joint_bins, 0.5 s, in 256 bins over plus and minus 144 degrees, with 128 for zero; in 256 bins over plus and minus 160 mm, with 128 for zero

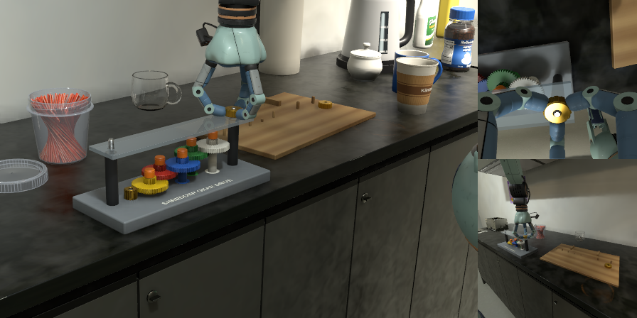R joints -38 26 112 -8 35 168, 345 279 103, 0 0 -100, -56 -83 0, 22, tips 0 -20 132, 17 9 132, -16 9 132. Torso joints 274. Base. Camera -505 1048 447, 69 -64 -34, -67 -74 3

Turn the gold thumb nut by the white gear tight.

128 128 128 128 128 103 57 128 117 132 141 137 135 115 136 135 128 128 128 128
